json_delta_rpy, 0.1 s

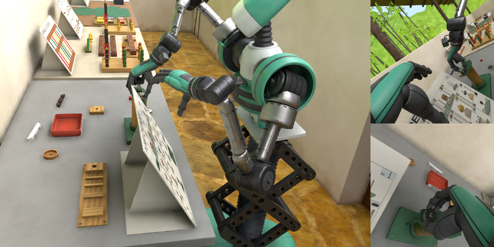R 475 -60 1011, -1 1 -100, 99 -17 -2, 23, tips 17 28 124, 24 65 125, 6 66 124, -10 40 63, -21 39 57. L 410 207 1118, 31 -52 -80, -41 68 -60, 96, tips 15 12 123, 21 -106 124, 4 -106 125, -13 -107 122, -28 -104 102. Base. Camera 584 1169 1536, -20 -86 -46, -98 19 7

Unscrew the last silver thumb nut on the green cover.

{"right": {"position": {"x": 0.5, "y": 0.0, "z": -0.1}, "rotation": {"roll": -0.1, "pitch": -0.1, "yaw": 10.3}, "grip": 0.08, "thumb": {"thumb_x": -1.2, "thumb_y": -0.8, "thumb_z": 1.4}, "index": {"index_x": -0.4, "index_y": -1.4, "index_z": 0.7}, "ring": {"ring_x": 0.0, "ring_y": -0.1, "ring_z": -1.2}}}
